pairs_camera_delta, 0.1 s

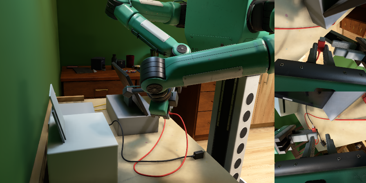R 111 38 777, -26 85 -46, 19 51 84, 28. L 96 69 737, 26 53 81, 25 -85 47, 16. Camera 372, 4 -96 -28

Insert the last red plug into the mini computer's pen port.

R: position x=+5 y=-19 z=+10 rotation rx=-0.1 ry=-0.2 rz=+0.0 | L: position x=-48 y=-15 z=-13 rotation rx=-2.6 ry=-3.6 rz=-0.3 grip=-16
